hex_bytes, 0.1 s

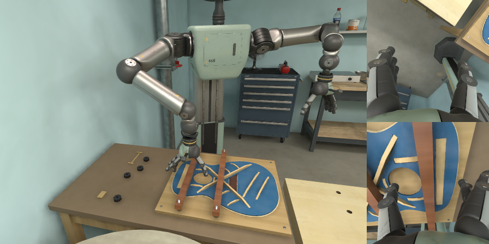R 11 610 811, -1 100 -1, -97 -1 24, 126, tips 0 -74 145, 23 102 130, 0 73 146, -23 102 129. L 644 394 982, 0 100 1, -98 1 -17, 126, tips 0 76 145, 23 -74 147, 0 -74 147, -23 -74 147. Base. Camera 670, -1 41 91, 100 3 0

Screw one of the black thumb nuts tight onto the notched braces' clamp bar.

8198317AF7FB7FE8381BD80083580B8008008008007D1801800800800800800800800800800000800800800800800800800800800800800800800800800
